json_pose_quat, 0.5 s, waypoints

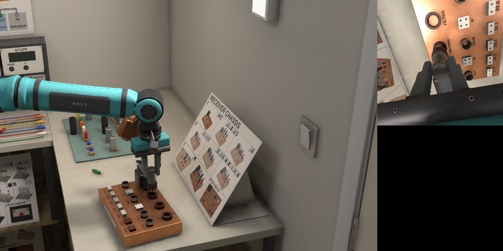R 153 -624 133, 0 0 -100, -49 87 0, 28. Base. Camera -1236 -869 948, 90 8 -42, 9 -100 0
{"arm": {"position": [0.153, -0.624, 0.133], "rotation": [0.001, -0.256, 0.967, -0.002], "gripper": 0.028}, "base": [0.000, 0.000, 0.000]}

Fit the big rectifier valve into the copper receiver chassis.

{"arm": {"position": [0.153, -0.624, 0.119], "gripper": 0.022}}
